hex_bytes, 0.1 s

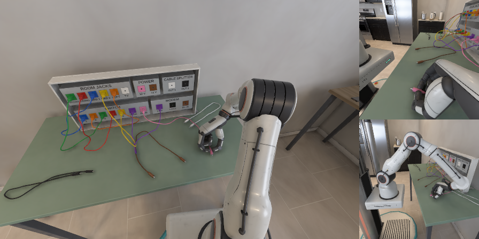R 160 663 435, 5 85 -53, -100 0 -9, 0, tips 26 51 153, 26 78 155, 9 62 99, -14 57 89, -30 56 80. Base. Camera 660, 0 70 72, 100 0 0

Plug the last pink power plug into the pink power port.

800800800800800800FFF8008008008008008008018007EB80180C7F4800800800800800800
